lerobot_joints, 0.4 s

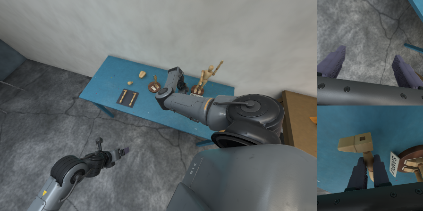R joints 51 1 97 67 71 -9 9, 254 -573 64, -41 -11 -90, 26 -96 0, 17. L joints 74 35 -95 113 -66 -15 -60, 387 67 236, 1 -26 -97, -67 -72 18, 94. Torso joints 461. Base. Camera 193 -50 912, 22 -34 -91, -83 -55 0
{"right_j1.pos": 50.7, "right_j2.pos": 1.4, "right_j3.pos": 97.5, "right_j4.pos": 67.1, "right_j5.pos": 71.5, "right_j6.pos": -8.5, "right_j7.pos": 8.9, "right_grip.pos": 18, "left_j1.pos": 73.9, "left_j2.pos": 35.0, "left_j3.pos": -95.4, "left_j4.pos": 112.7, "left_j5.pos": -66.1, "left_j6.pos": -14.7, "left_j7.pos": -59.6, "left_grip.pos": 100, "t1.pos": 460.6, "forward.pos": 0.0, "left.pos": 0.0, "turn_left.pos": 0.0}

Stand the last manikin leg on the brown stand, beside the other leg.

{"right_j1.pos": 51.0, "right_j2.pos": 1.6, "right_j3.pos": 95.1, "right_j4.pos": 65.2, "right_j5.pos": 70.7, "right_j6.pos": -5.8, "right_j7.pos": 9.5, "right_grip.pos": 1, "left_j1.pos": 73.9, "left_j2.pos": 35.0, "left_j3.pos": -95.4, "left_j4.pos": 112.6, "left_j5.pos": -66.1, "left_j6.pos": -14.7, "left_j7.pos": -59.6, "left_grip.pos": 100, "t1.pos": 460.7, "forward.pos": 0.0, "left.pos": -0.1, "turn_left.pos": 0.0}
